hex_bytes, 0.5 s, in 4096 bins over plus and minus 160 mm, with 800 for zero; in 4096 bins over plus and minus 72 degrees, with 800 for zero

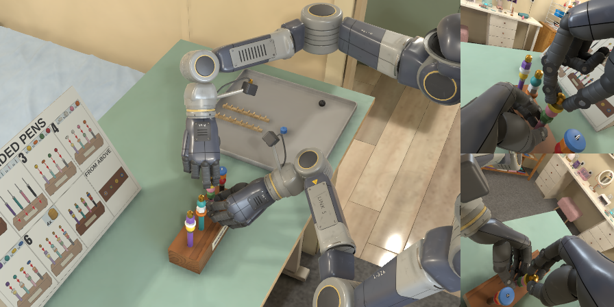R -43 954 905, 0 100 0, 5 0 -100, 6, tips 15 36 125, 24 57 126, 7 58 125, -9 40 65, -21 39 58. L -39 1026 899, -69 57 44, 54 0 84, 6, tips 15 -37 124, 21 -58 126, 4 -58 126, -12 -53 122, -27 -54 109. Base. Camera 1111, 0 70 72, 100 0 0

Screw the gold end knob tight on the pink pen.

80F80480880480DCFBFFF80080080080080080080480280C7F480C7E57F580E7DC8018077FE800800800FFF800800800800800800800800800800800800800800800800800800
